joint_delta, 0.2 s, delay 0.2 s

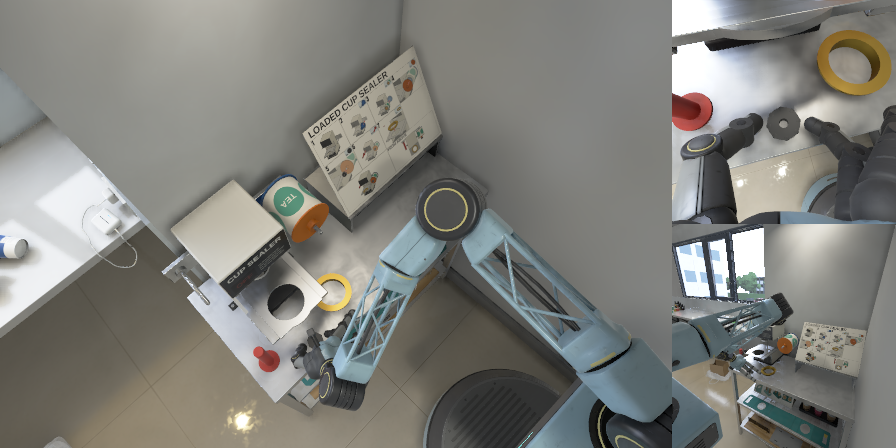R joints 6 79 54 115 51 -76 46, 652 310 25, 60 -12 -79, -23 -97 -2, 55, tips 0 -41 175, 30 124 157, 0 38 178, -30 124 157. Torso joints 636. Base. Camera 361 377 1281, 38 -25 -89, -65 -75 -7

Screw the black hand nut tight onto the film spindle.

R500501498501496502500491t500506500i500501500m500494500r500501500 B500500500
